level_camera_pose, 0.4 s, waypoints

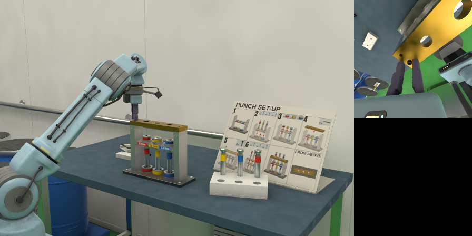R -161 271 1484, 0 100 0, 34 0 -94, 18. Base. Camera 497, 0 18 98, 100 0 0
R460568621500600500534500406018 B500500500

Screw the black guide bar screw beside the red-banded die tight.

R459568622500600500534500406000
